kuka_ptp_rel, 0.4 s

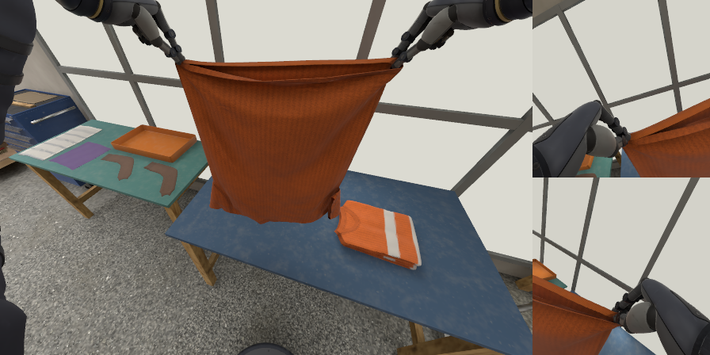R joints 147 54 -120 96 100 -48 47, 590 -230 1566, 33 34 -88, 94 0 35, 0, tips 14 41 125, 23 49 125, 7 51 126, -10 43 56, -22 42 51. L joints 96 51 -49 96 73 -80 45, 591 235 1567, 33 -34 -88, -94 0 -35, 0, tips 13 -42 124, 22 -44 123, 7 -54 125, -10 -43 56, -22 -42 51. Torso joints 936. Base. Head 4 43. Camera 125 7 1654, 73 5 -68, 7 -100 0

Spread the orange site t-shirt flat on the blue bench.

R: PTP_REL {A1 1.49, A2 0.99, A3 0.01, A4 1.89, A5 -0.64, A6 -0.74, A7 1.14}
L: PTP_REL {A1 0.27, A2 1.03, A3 0.55, A4 1.86, A5 0.51, A6 -0.66, A7 0.89}
SET_base({forward 0.5, left 0.0, turn_left 0.00})
